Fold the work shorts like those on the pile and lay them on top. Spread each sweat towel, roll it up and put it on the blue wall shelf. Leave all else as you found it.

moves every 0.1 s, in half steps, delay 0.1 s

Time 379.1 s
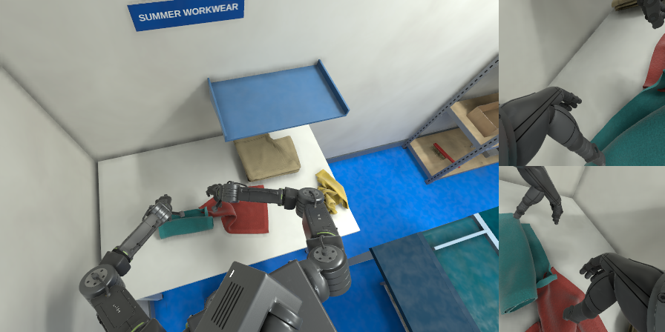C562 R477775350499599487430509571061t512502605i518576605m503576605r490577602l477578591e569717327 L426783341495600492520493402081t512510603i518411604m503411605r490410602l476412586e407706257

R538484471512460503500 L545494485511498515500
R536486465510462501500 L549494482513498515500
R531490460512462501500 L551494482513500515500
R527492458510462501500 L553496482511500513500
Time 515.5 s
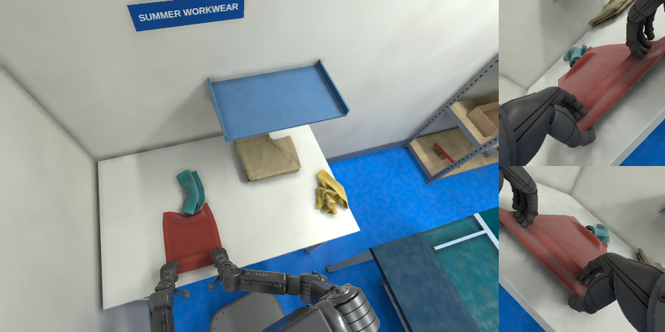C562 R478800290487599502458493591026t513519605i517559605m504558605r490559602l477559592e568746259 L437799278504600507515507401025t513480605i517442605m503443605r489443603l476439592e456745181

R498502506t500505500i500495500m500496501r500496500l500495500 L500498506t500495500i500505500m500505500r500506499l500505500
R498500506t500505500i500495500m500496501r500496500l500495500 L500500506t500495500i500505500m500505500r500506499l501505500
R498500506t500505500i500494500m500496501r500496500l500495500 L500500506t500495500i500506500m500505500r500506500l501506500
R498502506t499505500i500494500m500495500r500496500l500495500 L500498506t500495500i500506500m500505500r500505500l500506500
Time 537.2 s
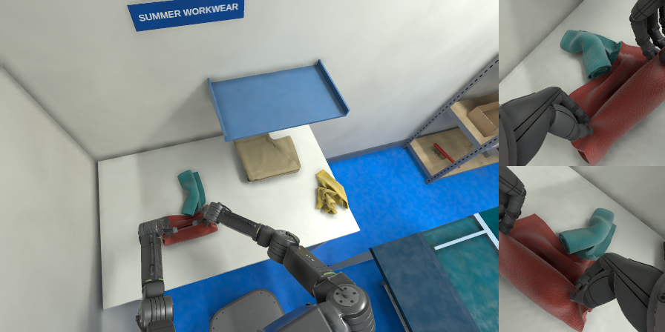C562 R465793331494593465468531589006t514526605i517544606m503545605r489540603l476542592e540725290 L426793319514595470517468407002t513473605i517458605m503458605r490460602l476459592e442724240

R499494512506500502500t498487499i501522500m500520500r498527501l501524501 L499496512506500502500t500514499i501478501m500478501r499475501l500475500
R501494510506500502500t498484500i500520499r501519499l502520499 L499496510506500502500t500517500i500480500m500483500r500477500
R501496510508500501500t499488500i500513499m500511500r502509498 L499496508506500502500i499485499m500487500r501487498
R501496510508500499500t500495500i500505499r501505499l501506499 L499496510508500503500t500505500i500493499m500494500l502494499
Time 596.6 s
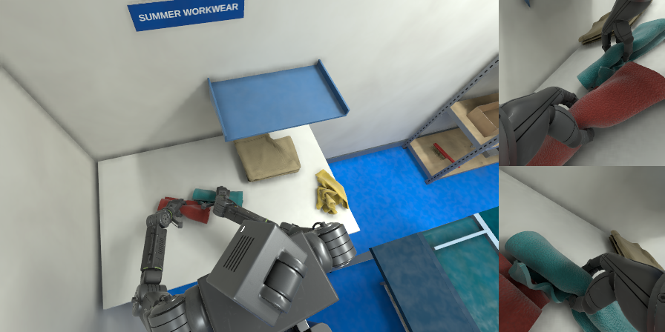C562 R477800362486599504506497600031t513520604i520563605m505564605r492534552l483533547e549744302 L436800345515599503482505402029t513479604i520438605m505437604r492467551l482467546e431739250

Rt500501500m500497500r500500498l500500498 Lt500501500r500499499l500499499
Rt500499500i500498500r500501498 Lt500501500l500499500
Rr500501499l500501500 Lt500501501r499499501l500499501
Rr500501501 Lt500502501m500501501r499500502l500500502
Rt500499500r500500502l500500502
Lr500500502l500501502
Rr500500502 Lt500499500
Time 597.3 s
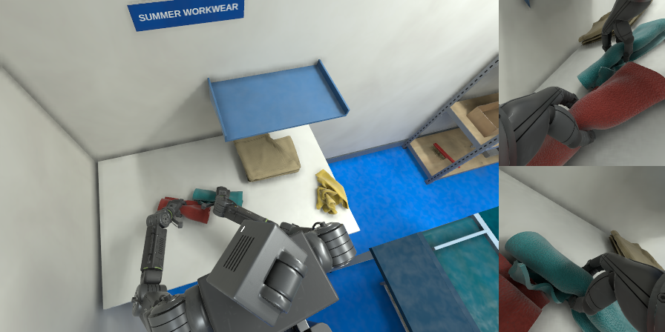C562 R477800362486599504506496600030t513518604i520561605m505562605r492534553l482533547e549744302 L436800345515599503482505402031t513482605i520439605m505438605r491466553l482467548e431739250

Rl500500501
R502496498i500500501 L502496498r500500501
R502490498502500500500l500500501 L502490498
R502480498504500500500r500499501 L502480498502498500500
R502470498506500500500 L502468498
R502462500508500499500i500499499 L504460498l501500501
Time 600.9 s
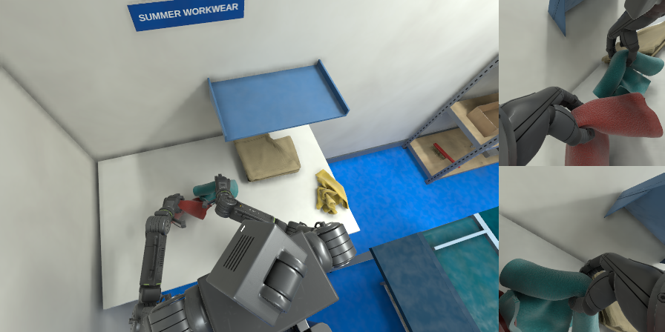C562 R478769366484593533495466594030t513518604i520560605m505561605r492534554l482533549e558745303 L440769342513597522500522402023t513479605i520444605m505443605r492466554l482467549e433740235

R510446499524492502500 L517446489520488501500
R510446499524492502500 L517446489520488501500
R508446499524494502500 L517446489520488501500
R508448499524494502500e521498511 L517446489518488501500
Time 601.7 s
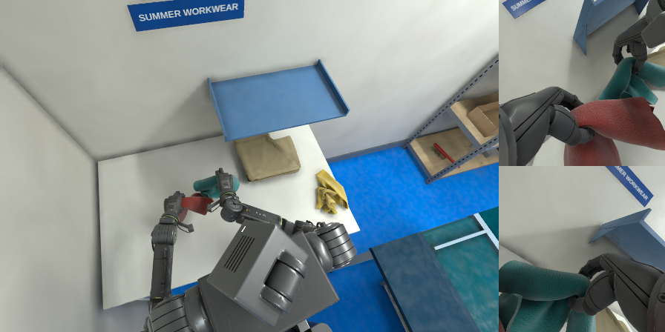C562 R480754367479583552489445583030t513518604i520560605m505561605r492534554l482533549e565744305 L444754339509591541512540409022t513478604i520444605m505443605r492466554l482467549e442743228

hold
L502498498502500500500
hold
hold
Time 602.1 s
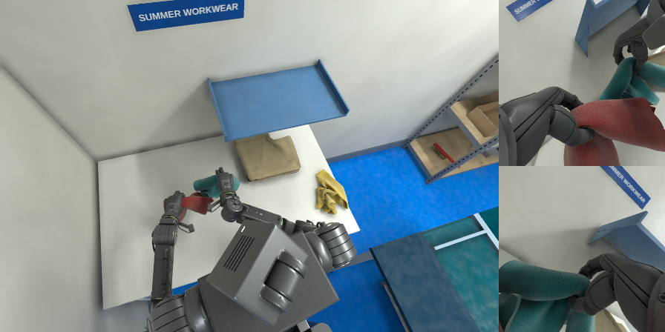C562 R480753367479582553490444582030t513518604i520560605m505561605r492534554l482533549e565744305 L444753339509590542512541409022t513478604i520444605m505443605r492466554l482467549e442743228

hold
hold
hold
hold
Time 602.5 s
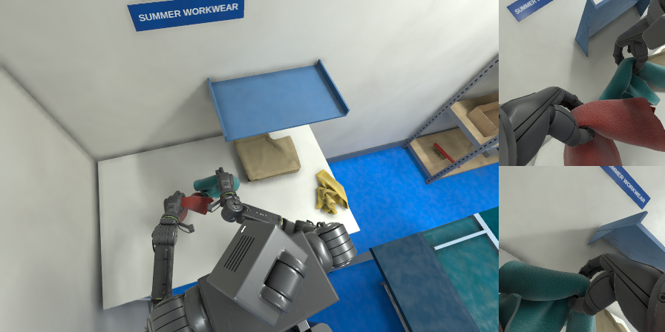C562 R480753367479582553490444582030t513518604i520560605m505561605r492534554l482533549e565744305 L444753339509590542512541409022t513478604i520444605m505443605r492466554l482467549e442743228

R502496498 L502496498
R502486498e500488502 L502486498e506490502
R502468498e500470502 L502468498e506472502
R502450498e500454502 L502450498e504456504
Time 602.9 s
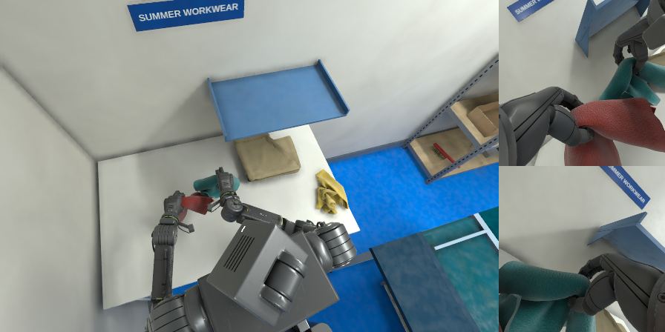C562 R480751367479582553490444582030t513518604i520560605m505561605r492534554l482533549e565743305 L444751339509590542512541409022t513478604i520444605m505443605r492466554l482467549e443742228

R502438498e498446502 L502436498e500448504
R502436498e498446500 L502436498e498446504
R502440498e498446500 L502440498e498446504
R502446500e500446500 L502446500e500446502
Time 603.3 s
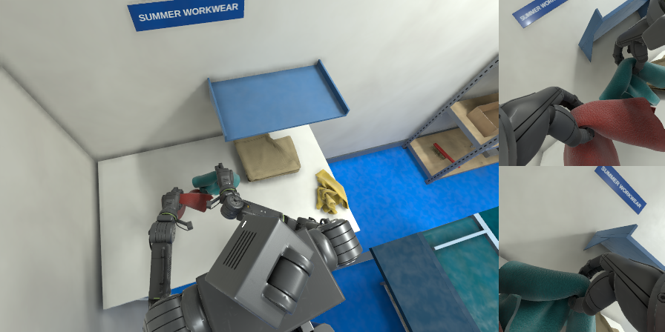C562 R480741367479582553490444582030t513518604i520560605m505561605r492534554l482533549e565734305 L444741339509590542512541409022t513478604i520444605m505443605r492466554l482467549e443733229

R502456500e502446500 L502456500e502446498
Re502462500 L502472498e502462498
R502488498
L502496498
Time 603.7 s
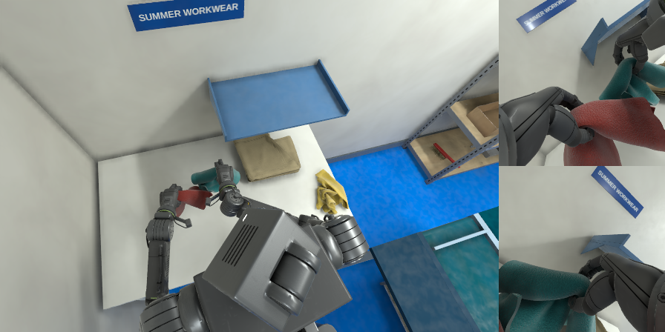C562 R480736367479582553490444582030t513518604i520560605m505561605r492534554l482533549e565727305 L444736339509590542512541409022t513478604i520444605m505443605r492466554l482467549e443726228

hold
hold
hold
hold
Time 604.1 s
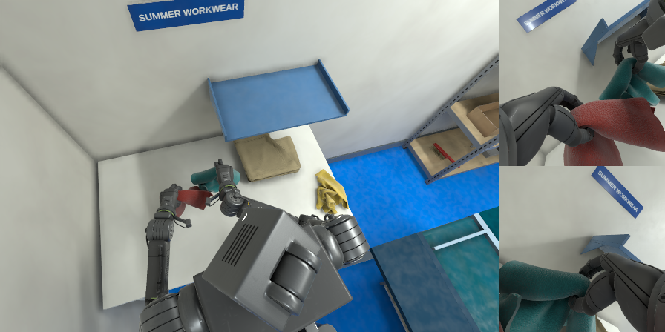C562 R480736367479582553490444582030t513518604i520560605m505561605r492534554l482533549e565727305 L444736340509590542512541409022t513478604i520444605m505443605r492466554l482467549e443726228

hold
B500498500
B499491500
B497480500
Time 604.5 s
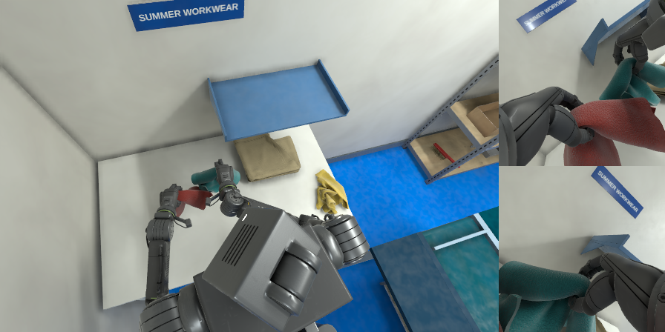C562 R481736367479582553489444582030t513518604i520560605m505561605r492534554l482533549e566727306 L445736340509590542512541410022t513478604i520444605m505443605r492466554l482467549e444726229

B495469501
B494459501
B492451501
B491445500
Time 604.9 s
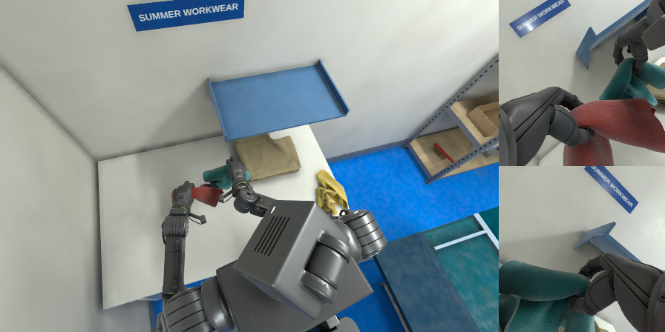C562 R498736372479582553489444582030t513518604i520560605m505561605r492534554l482533549e583727310 L462736344509590542512541410022t513478604i520444605m505443605r492466554l482467549e461726233

B491441500
B491438501
B491437501
B491439501
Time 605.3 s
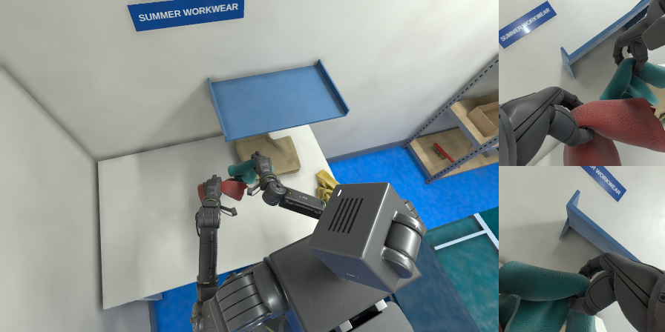C562 R524736379479582553489444582030t513518604i520560605m505561605r492534554l482533549e609727318 L488736352509590542512541410022t513478604i520444605m505443605r492466554l482467549e487726240

B491442501
B491447501
B493454501
B495463500
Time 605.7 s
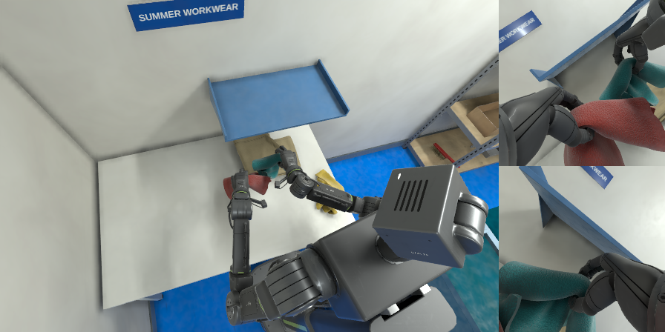C562 R548736385478582553489444582030t513518604i520560605m505561605r492534554l482533549e632727324 L512736358508590542512541410022t513478604i520444605m505443605r492466554l482467549e510726246

B496473500
B497484500
hold
hold
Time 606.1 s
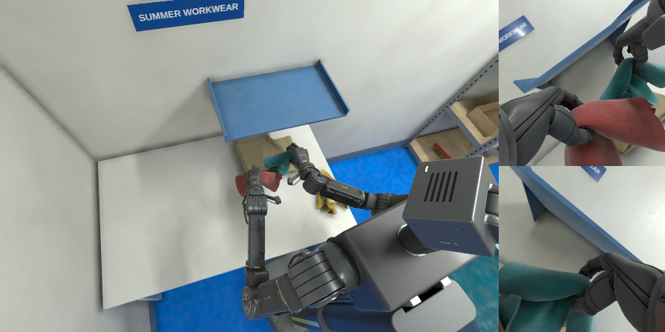C562 R555736388478582553489444582030t513518604i520560605m505561605r492534554l482533549e639727327 L520736360508590542512541410022t513478604i520444605m505443605r492466554l482467549e518726249

hold
hold
hold
hold
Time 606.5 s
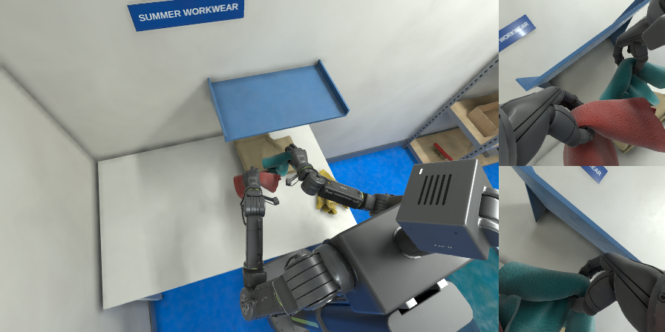C562 R554736387479582553489444582030t513518604i520560605m505561605r492534554l482533549e639727327 L518736360508590542512541410022t513478604i520444605m505443605r492466554l482467549e518726249

hold
hold
hold
hold
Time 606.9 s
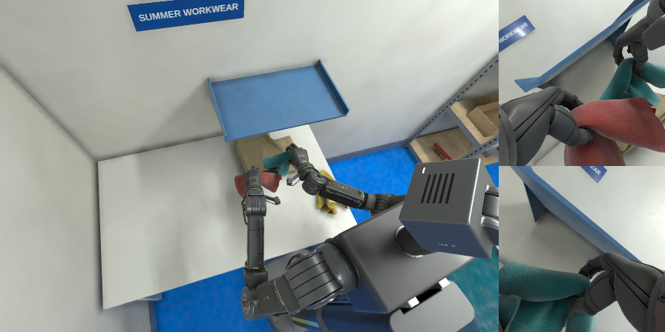C562 R554736387479582553489444582030t513518604i520560605m505561605r492534554l482533549e639727327 L519736360508590542512541410022t513478604i520444605m505443605r492466554l482467549e518726249

hold
hold
hold
hold
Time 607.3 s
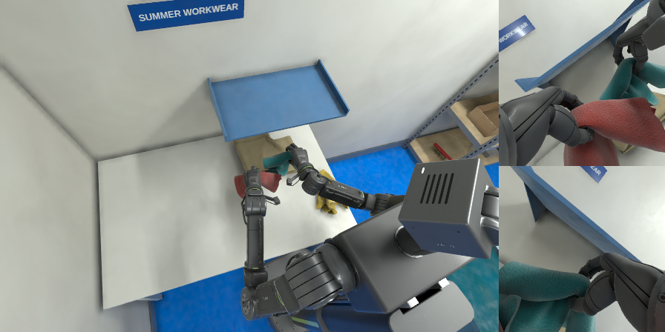C562 R554736387479582553489444582030t513518604i520560605m505561605r492534554l482533549e639727327 L519736360508590542512541410022t513478604i520444605m505443605r492466554l482467549e518726249

hold
hold
hold
hold
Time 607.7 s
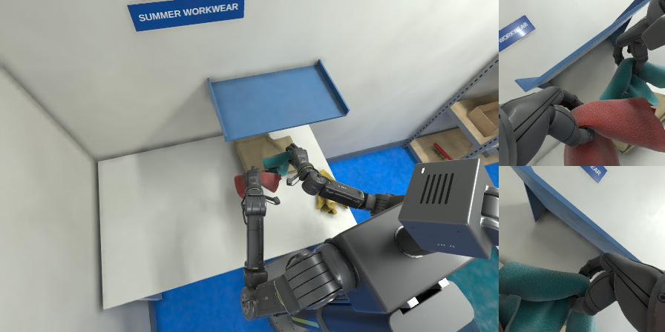C562 R554736387479582553489444582030t513518604i520560605m505561605r492534554l482533549e639727327 L519736360508590542512541410022t513478604i520444605m505443605r492466554l482467549e518726249

hold
hold
hold
hold
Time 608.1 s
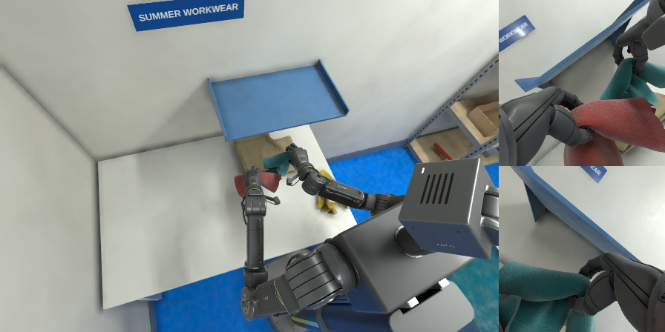C562 R554736387479582553489444582030t513518604i520560605m505561605r492534554l482533549e639727327 L519736360508590542512541410022t513478604i520444605m505443605r492466554l482467549e518726249

hold
hold
hold
hold
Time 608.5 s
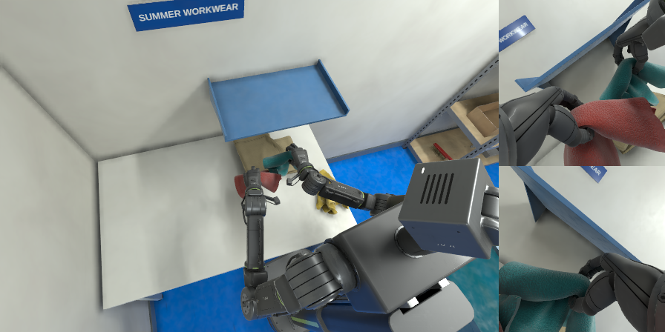C562 R554736387479582553489444582030t513518604i520560605m505561605r492534554l482533549e639727327 L519736360508590542512541410022t513478604i520444605m505443605r492466554l482467549e518726249

hold
hold
hold
hold
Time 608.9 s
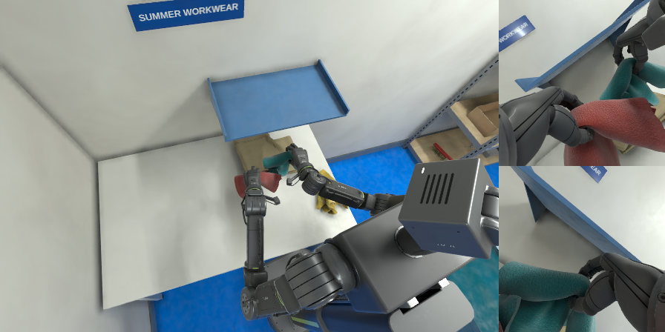C562 R554736387479582553489444582030t513518604i520560605m505561605r492534554l482533549e639727327 L519736360508590542512541410022t513478604i520444605m505443605r492466554l482467549e518726249

hold
hold
hold
hold
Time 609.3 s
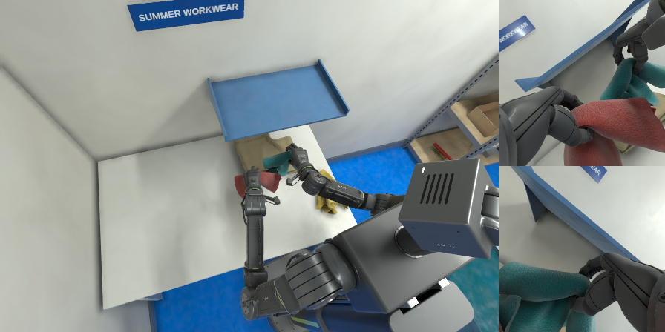C562 R554736387479582553489444582030t513518604i520560605m505561605r492534554l482533549e639727327 L519736360508590542512541410022t513478604i520444605m505443605r492466554l482467549e518726249

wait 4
R502496498 L502496498
R506488496502500500500 L504488500504500500500
R510476495504500502500e501504486 L508478499506502502500
R516460493508500501500e502506478 L512464501510502501500
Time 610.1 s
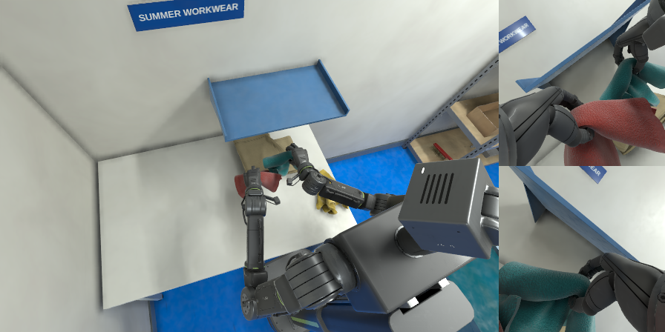C562 R555734387479582554489443582030t513518604i520560605m505561605r492534554l482533549e640727326 L519734360508590543512542410022t513478604i520444605m505443605r492466554l482467549e518726249

R519446491510500501500e507506479 L514452503514504501500
R521436490514500501500e509504487 L516442505516504501500
R523432490514500503500e507504485 L516440505518506503500
R524432492514500503500e503506480 L516438505518506503500
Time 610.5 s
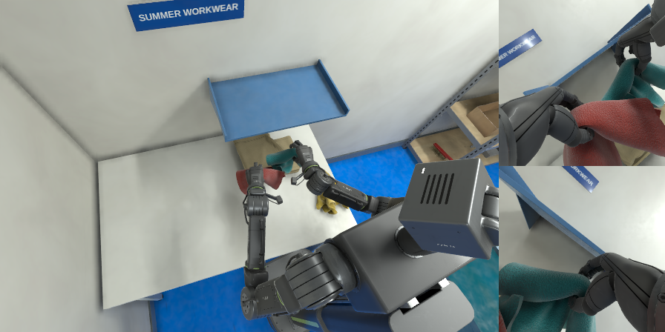C562 R558725386478578559489438578030t513518604i520560605m505561605r492534554l482533549e641728323 L521726361509586550510550414022t513478604i520444605m505443605r492466554l482467549e518726249

R522432492514498503500e501504484 L516440505518504503500
R520430493514498501500 L514438505518504501500
R520430493514500501500 L514438505518504501500
R520430495514500501500 L514438505518506501500
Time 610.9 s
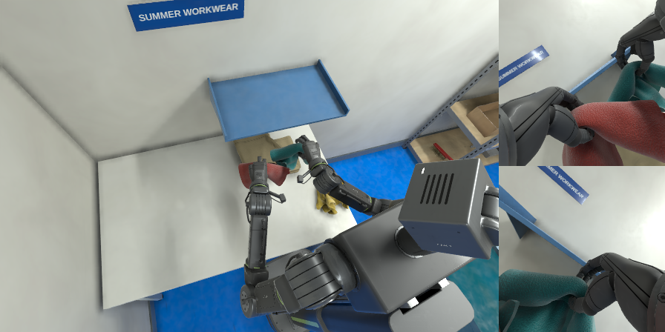C562 R561713385476573564489432573030t513518604i520560605m505561605r492534554l482533549e641728321 L523716363509581559507558419022t513478604i520444605m505443605r492466554l482467549e517726251

R518432497512500501500t500493501i500507501m500506501r500500502l500500501 L514438503518504503500
R518430499510500501500t500489501i500511501m500510501 L514438503516504501500
R516430499508500501500i500509500r500500501e494492525 L514438503514502501500
R514428499508498501500l501500501e488492527 L512438503512502501500
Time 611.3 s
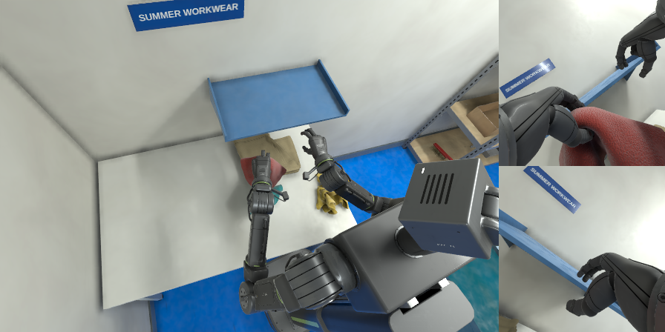C562 R564702385476569569490428568048t513509605i520570606m505570606r492533556l482533549e640728324 L525705364510575566505565425022t513478604i520444605m505443605r492466554l482467549e516726254

R514430499508498501500e479496514 L512438503512502501500
R514428499e468500502 L512436503512502501500
R514430499506500502500e464500501 L512438503510502499500
R514428499506500502500e458498501 L512436503510504499500
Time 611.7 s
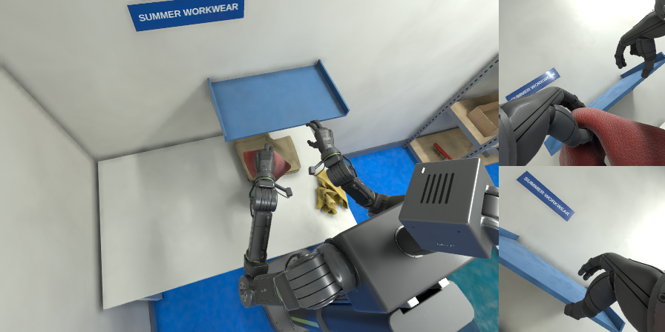C562 R565690386475566571490425566051t513507605i520571605m505571606r492533556l482533550e636727325 L527695365510571570504570429022t513478604i520444605m505443605r492466554l482467549e516726259

R514428499506500502500e454498499 L512438503512504501500
R512428499508500501500e452496505 L510436503512502501500
R512430501508498501500e450494506 L510438505512502501500
R507436510506496502500e448490508 L507438510508498499500
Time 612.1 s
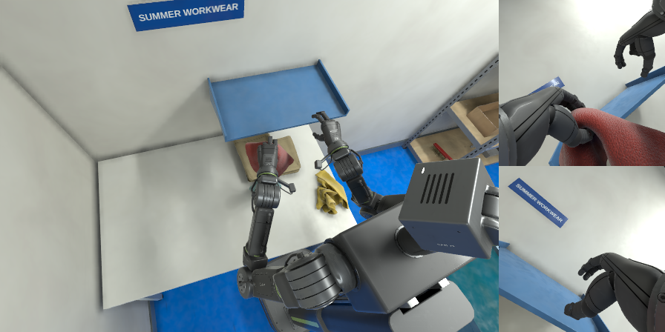C562 R567678386474563573490423563051t513507605i520571605m505571606r492533556l482533550e628727326 L529685366511566574502574433022t513478604i520444605m505443605r492466554l482467549e515726266

R502444524504496502500e453486519 L503440516504496500500
R493458541502494500500 L500444526500492500500
R488470553500494500500 L496448534498492500500
R485478563498494500500 L495454542496492500500
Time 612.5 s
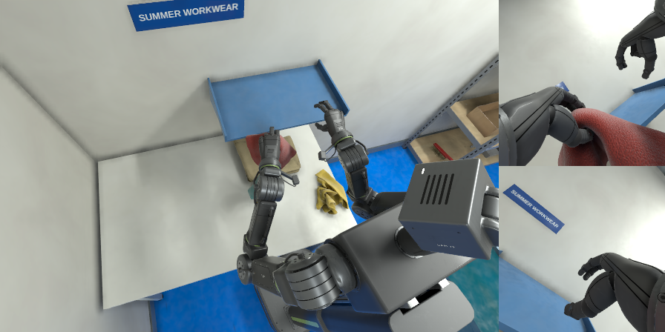C562 R566670392472562573488422562051t513507605i520571605m505571606r492533556l482533550e622724331 L528676370509565575505575434022t513478604i520444605m505443605r492466554l482467549e514723277

R485484565e498472556 L493458547496490500500e485468575
R485486565498496500500e504472558 L491464549494490498500e475462568
R485490565498496500500 L490470551494490500500e474462562
R483492565496496500500 L488478553494490498500e474460556
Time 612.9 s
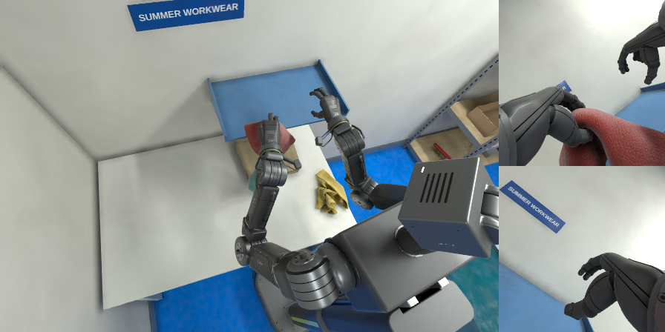C562 R563668403470563571486423563051t513507605i520571605m505571606r492533556l482533550e621719340 L527670378505568573508573432022t513478604i520444605m505443605r492466554l482467549e511718289

R481494566496496500500 L488486557492490499500e472460550
R481496566494496498500 L486492559490490499500e480460550
R481498566492496499500e497466548 L486496559488492499500e489462549
R481498566490498499500e508458558 L488498559488492497500e487460547
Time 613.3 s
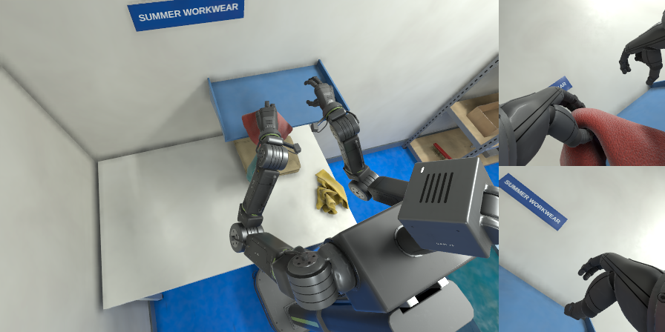C562 R559668414469566568484426565051t513507605i520571605m505571606r492533556l482533550e620715347 L524669389502572569513569428022t513478604i520444605m505443605r492466554l482467549e508711298

R481500566490498499500e515452563 L488498559488492497500e481454543
R481500568490498497500e517448563 L488498559488492497500e483454543
R481500566490498497500e516446559 L486498559488492497500e483450541
R479500566490500499500e514444555 L486498557488492497500e483448541
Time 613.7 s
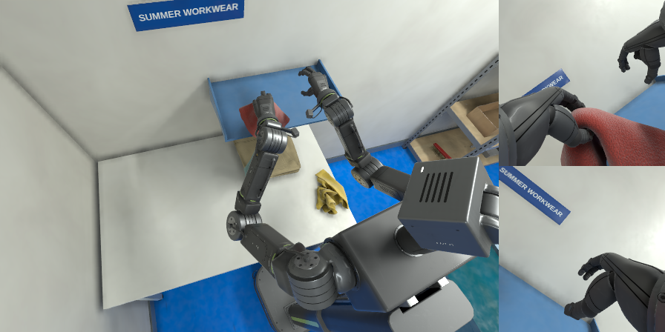C562 R556668426469571564482430569051t513507605i520571605m505571606r492533556l482533550e622706357 L522669399501577564517563424022t513478604i520444605m505443605r492466554l482467549e505704305

R479500566492500499500e512442553 L484498557488492499500e487448541
R481502566492498499500e510442549 L484500557488494499500e487448539
R481504566490496497500e501446540 L484502557488496497500e487446537
R483506565490496497500 L484504557488496497500e492446535
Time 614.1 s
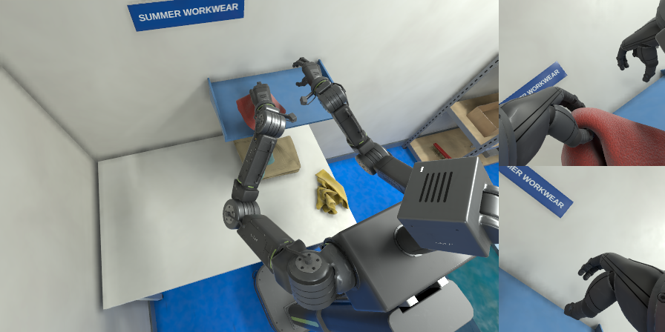C562 R552669437470575560481434573051t513507605i520571605m505571606r492533556l482533550e623697365 L519670409499582558521557420022t513478604i520444605m505443605r492466554l482467549e503695311

R481506566490496499500 L484504557488496497500e494444534
R481508564492496499500e482450525 L484506557488496497500e494442532
R480510562492496499500e480450524 L484508555490496497500e494442532
R484510553492498499500 L485508547492496497500e496448526
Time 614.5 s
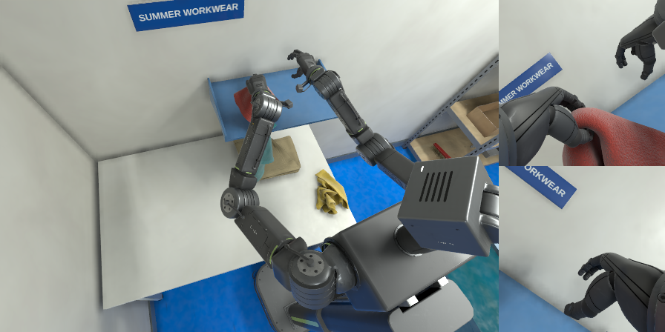C562 R548671448470578554478439576051t513507605i520571605m505571606r492533556l482533550e621689369 L516671419500586551524550417022t513478604i520444605m505443605r492466554l482467549e502686316

R489508541494498498500 L490506535494498496500e497458520
R494504525 L493502521t500498500
hold
L500496500500500500500
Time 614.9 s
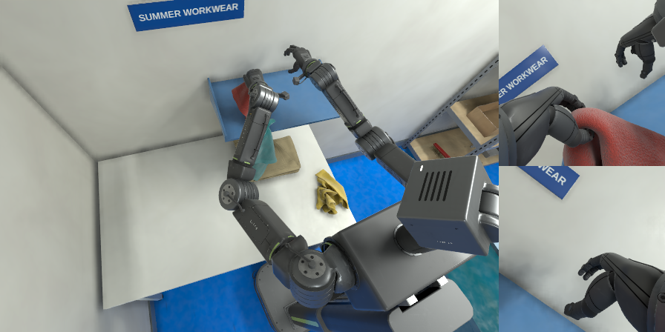C562 R547672454470580552477441578051t513507605i520571605m505571606r492533556l482533550e619685371 L515672424500587549525547415023t513479604i520444605m505443605r492466554l482467549e501681319

hold
hold
hold
hold
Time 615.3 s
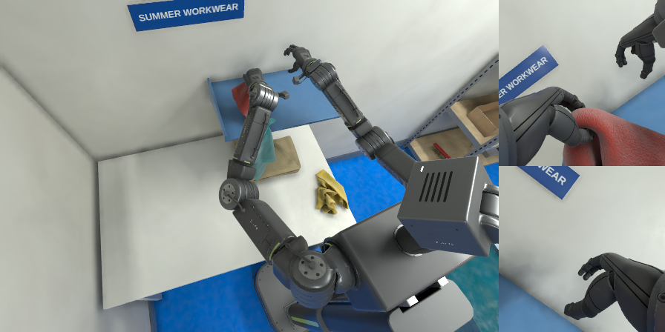C562 R547672454470580552477441578051t513507605i520571605m505571606r492533556l482533550e618685371 L515672424500587549525547415023t513479604i520444605m505443605r492466554l482467549e501681319

R500498496
hold
hold
hold
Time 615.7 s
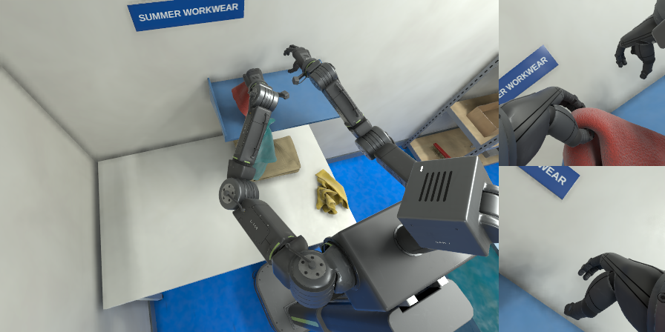C562 R547672454470580552477441577051t513507605i520571605m505571606r492533556l482533550e618685371 L515672424500587549525547415023t513479604i520444605m505443605r492466554l482467549e501681319

R500498496
hold
hold
hold
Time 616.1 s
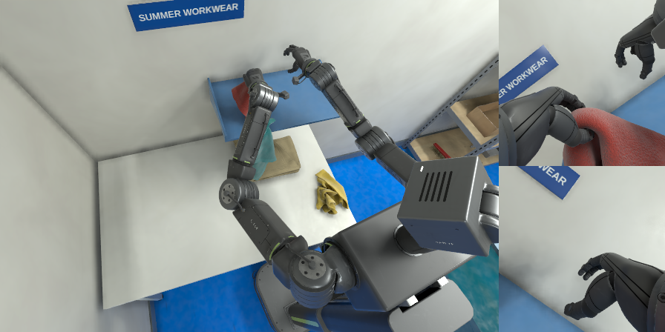C562 R546672454470580552477441577051t513507605i520571605m505571606r492533556l482533550e618685371 L515672424500587549525547415023t513479604i520444605m505443605r492466554l482467549e501681319

hold
hold
hold
hold
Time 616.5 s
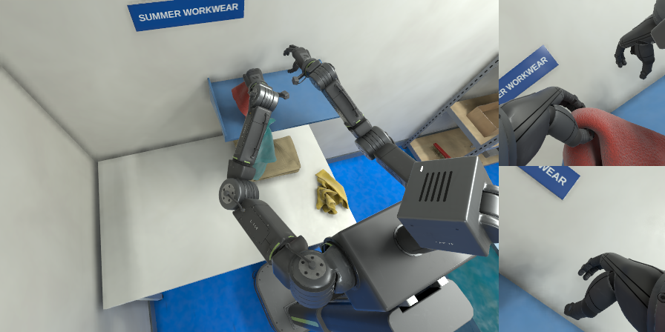C562 R546672454470580552477441577051t513507605i520571605m505571606r492533556l482533550e618685371 L515672424500587549525547415022t513479604i520444605m505443605r492466554l482467549e501681319

hold
Lt500494499i500502500m500502500
Lt501488497i499505499m500505499r500500499l500500499
Lt502483495i499508498m500508498r500500498l500500498
Lt502483495i499508498m500508497
Lr500500498l501500498
Lt501487496r500500498l501499498
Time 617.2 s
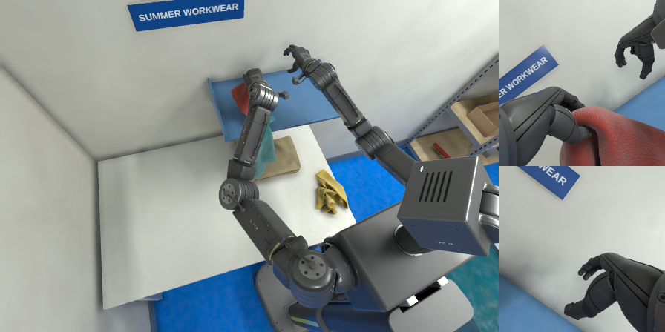C562 R546672454470580552477441577051t513507605i520571605m505571606r492533556l482533550e618685371 L515672424500587549525547415013t513472603i519448604m505447604r492466552l482467547e501681319

Lt501489497i500505499m500505499r500500498
Lt500492498i500504499m500503499r500500498l500500498
Lt500494499i500503500m500502500r500500498l500500498
Lt500496499i500502500r500499498
Lt500496499m500502500r500499499l500499500
